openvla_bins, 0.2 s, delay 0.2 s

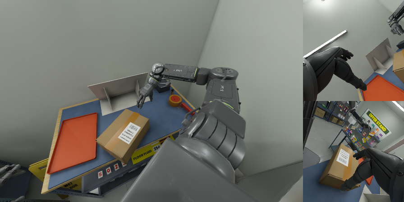R -34 14 599, -14 80 58, -65 36 -67, 81, tips 13 -11 103, 20 89 104, 6 89 105, -8 34 55, -18 33 50. L -386 240 296, -1 -11 99, 3 99 11, 81, tips 13 11 103, 18 -89 104, 3 -90 105, -11 -90 102, -24 -88 86. Base. Head -51 45. Camera 1521, 0 -71 -71

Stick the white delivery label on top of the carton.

done
